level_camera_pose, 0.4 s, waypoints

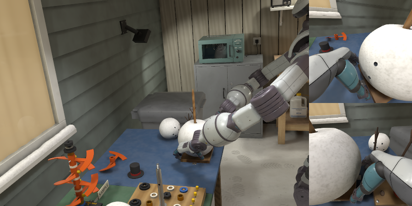R 217 886 1836, -28 84 -47, -84 3 54, 112, tips 22 -8 154, 30 124 154, 6 124 154. L 114 888 1646, 25 84 49, 90 -2 -43, 111, tips 21 8 153, 30 -124 155, 6 -124 155. Base. Camera 914, -3 32 95, 99 10 0
R554721709472584453416503554112t500500500i500500500m500500500 L528722662525584549590498457111t500500500i500500500m500500500 B500500500

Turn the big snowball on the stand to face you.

R554721709472584454416502554112t499500500i500499500 L528722662525584549591498458111
